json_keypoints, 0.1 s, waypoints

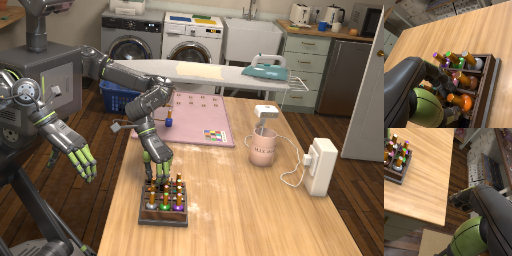R 387 -313 1057, 0 0 -100, 99 15 0, 96, tips 15 -12 123, 21 106 124, 4 106 125, -13 107 122, -28 104 102. L 505 -55 930, 5 0 -100, -92 38 -5, 21, tips 15 -29 125, 24 -66 126, 7 -64 125, -10 -41 64, -22 -39 58. Base. Camera 969 -1081 1626, -30 86 -41, 92 38 11
{"right": {"points": [386.5, -313.7, 1177.1, 329.6, -321.9, 1056.8, 444.4, -305.0, 1057.3], "thumb": [15.0, -12.0, 123.1], "index": [21.1, 105.7, 124.2], "middle": [4.0, 106.3, 125.3], "ring": [-12.5, 106.7, 121.6], "little": [-28.1, 104.4, 102.2]}, "left": {"points": [498.9, -54.4, 1050.3, 485.6, -47.1, 929.4, 523.7, -62.7, 931.4], "thumb": [15.5, -28.5, 124.7], "index": [23.7, -65.6, 125.9], "middle": [6.6, -64.0, 125.4], "ring": [-9.6, -40.8, 63.6], "little": [-21.8, -39.2, 57.6]}, "base": [0.0, 0.0, 0.000]}

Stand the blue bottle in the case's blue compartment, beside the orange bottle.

{"right": {"points": [386.7, -312.3, 1177.3, 329.7, -320.7, 1057.1, 444.5, -304.4, 1057.5], "thumb": [14.9, -12.0, 123.1]}, "left": {"points": [498.1, -52.3, 1063.3, 485.3, -45.4, 942.5, 523.0, -60.9, 944.5], "thumb": [15.5, -27.5, 124.8], "index": [23.5, -64.4, 125.9], "middle": [6.6, -64.3, 125.4], "ring": [-9.6, -40.8, 65.4], "little": [-21.2, -39.2, 58.7]}, "base": [-0.2, 0.1, 0.000]}
